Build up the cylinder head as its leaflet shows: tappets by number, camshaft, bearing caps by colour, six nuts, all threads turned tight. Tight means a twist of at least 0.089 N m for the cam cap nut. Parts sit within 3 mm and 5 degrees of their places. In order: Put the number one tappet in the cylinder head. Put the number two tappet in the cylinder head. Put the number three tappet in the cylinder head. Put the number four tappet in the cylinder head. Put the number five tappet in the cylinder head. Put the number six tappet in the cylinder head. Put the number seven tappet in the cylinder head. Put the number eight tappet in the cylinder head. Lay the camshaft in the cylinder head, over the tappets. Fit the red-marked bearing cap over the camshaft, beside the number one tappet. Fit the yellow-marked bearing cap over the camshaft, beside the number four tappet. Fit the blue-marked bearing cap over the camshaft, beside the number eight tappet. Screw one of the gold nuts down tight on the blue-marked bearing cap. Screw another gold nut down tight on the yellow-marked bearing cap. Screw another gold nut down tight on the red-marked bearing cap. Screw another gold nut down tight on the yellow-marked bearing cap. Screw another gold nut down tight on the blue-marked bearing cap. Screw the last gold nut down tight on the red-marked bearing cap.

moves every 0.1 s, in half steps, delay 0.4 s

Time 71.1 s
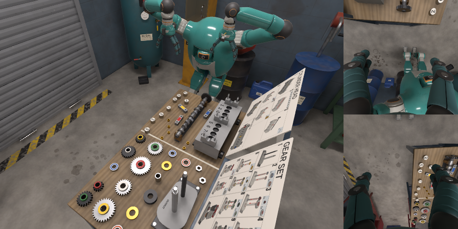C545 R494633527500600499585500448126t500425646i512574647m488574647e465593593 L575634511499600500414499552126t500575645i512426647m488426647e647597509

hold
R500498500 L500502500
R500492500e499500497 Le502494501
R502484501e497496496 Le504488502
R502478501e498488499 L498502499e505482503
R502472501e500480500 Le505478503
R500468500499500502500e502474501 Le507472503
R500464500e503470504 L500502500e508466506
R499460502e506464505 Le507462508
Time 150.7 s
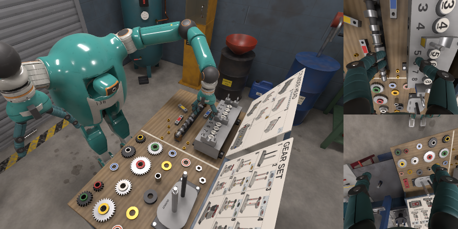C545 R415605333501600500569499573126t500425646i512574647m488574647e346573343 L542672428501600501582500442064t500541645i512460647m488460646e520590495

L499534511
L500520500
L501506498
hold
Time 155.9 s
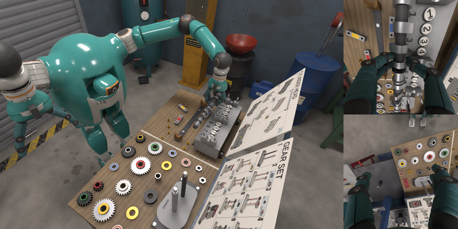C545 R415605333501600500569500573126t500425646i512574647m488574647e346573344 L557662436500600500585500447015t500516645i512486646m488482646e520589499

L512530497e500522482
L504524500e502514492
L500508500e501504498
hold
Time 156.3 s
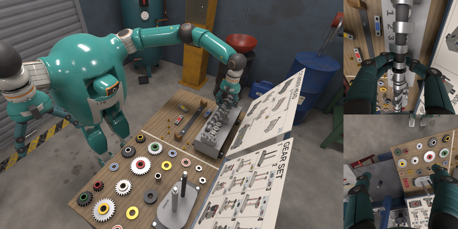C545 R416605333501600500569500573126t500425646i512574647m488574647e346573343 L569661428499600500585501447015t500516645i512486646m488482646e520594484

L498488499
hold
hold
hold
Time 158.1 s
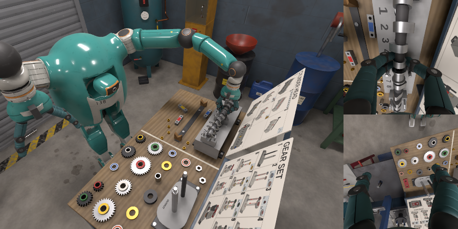C545 R416605333501600500569500573126t500425646i512574647m488574647e346573344 L570668428500600501585500447015t500516645i512486646m488482646e520598482

L498502499
L500502500
L499498502
hold
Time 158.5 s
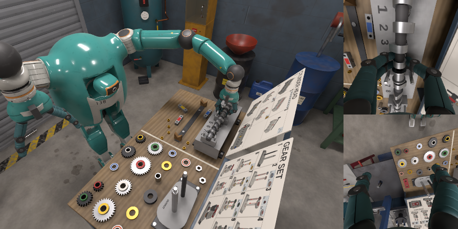C545 R416605333501600500569500573126t500425646i512574647m488574647e346573344 L570672428501600501585500448015t500516645i512486646m488482646e520600482

hold
hold
L499500502t500483492i500514494m500514494
Lt500494498i500505499m500505499
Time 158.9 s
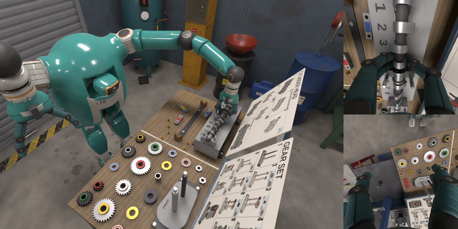C545 R415606333501600500569500573126t500425646i512574647m488574647e346573344 L570674428501600501585500447014t500516645i512486646m488482646e520601482

Lt500501500i500499500m500499500
L499500502502500501500t500502500i500498500m500498500
L499500502t500503500i500497500m500497500
Lt500503500i500496500m500496500
L499496502t500513499i500487500m500488500
L500490500t500520500i500479500m500481500
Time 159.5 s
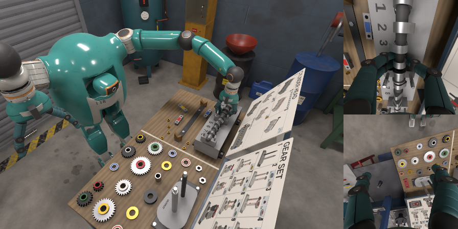C545 R415606333501600500569500573126t500425646i512574647m488574647e346573344 L570674428501600501585500448018t500518646i512485647m488481646e520601482

L500476500t500525500i500474500m500475500
L500458500t500526500i500472500m500473500
L497436501t500520500i500479500m500480500
L492422503500506500500m500490499
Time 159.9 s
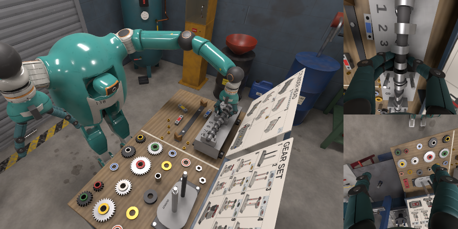C545 R415606333501600500569500573126t500425646i512574647m488574647e346573344 L570674429501600502585500448035t500526645i512476647m488473646e520601482

L463436509500530500500i500495499
L432464519500554500500m500499500e501450569
L410498527500570500500
L401526529501578503500
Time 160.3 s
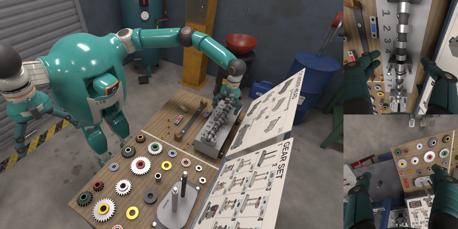C545 R415606333501600500569500573126t500425646i512574647m488574647e346573344 L570663429501600502585500447093t500555646i512446647m488445647e520597483

L397536527499580502500
L397542527499580502500
L399542528501580503500
L399542528501580503500
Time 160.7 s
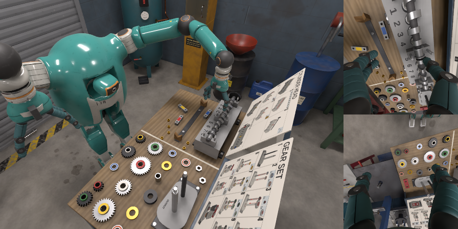C545 R415606333501600500569499573126t500425646i512574647m488574647e346573343 L554659433501600502555501417098t500558646i512444647m488443647e519588495

L404546526501574503500e498504523
L417556523501566503500e501508512
L440568516499548502500e505520503
L460576510499530502500e509530491
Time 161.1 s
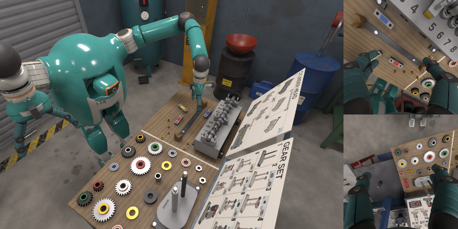C545 R415606333501600500569499573126t500425646i512574647m488574647e346573343 L531668438501600501497501400098t500558646i512443646m488443647e519588508

L480562504499516502500e507524485
L492548503
L500526500
hold
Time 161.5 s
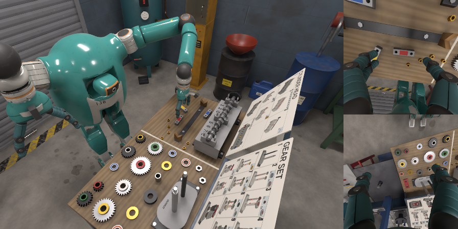C545 R415606333501600500569499573126t500425646i512574647m488574647e346573343 L515681443501600500455501411098t500558646i512443646m488443647e520591511

hold
hold
hold
hold
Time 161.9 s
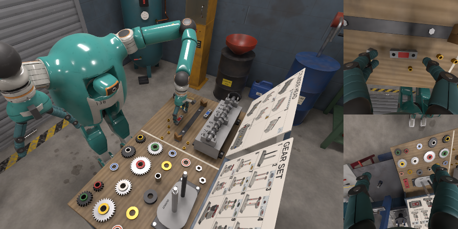C545 R415606333501600500569500573126t500425646i512574647m488574647e346573343 L513690443500600500451500413098t500558646i512443646m488443647e521595508

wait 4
L503500499
hold
hold
hold
L497510496t500491500i500509500m500508500
L494520493500502500500t500487500i500512500m500512500
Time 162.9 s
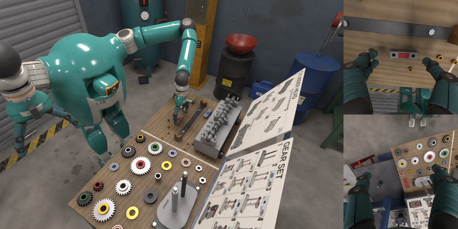C545 R415606333501600500569500573126t500425646i512574647m488574647e346573344 L514690443500600500451500413098t500558646i512443646m488443647e521595508

L497528492i500512500m500512500
L499530493i500505500m500510500
L497524496t500497500i500505500m500505500
L498516499t500496500m500504500
Lt500503500i500504500m500503500
